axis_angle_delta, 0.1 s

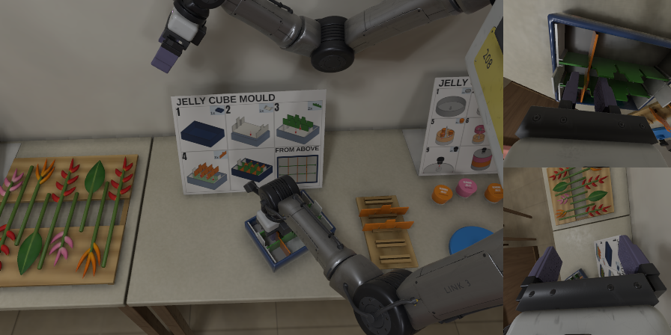R 672 -175 459, 57 24 -78, 17 -97 -17, 94. L 397 20 72, 1 0 -100, -77 -64 -1, 28. Base. Camera 383 464 960, 10 -58 -81, -99 -14 -2

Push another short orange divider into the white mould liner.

right position: 0.0 0.0 0.0
left position: -0.9 -0.2 2.7; rotation: -0.01 -0.01 1.00 2.0; gripper: 4.5
base: 0.0 0.0 0.0
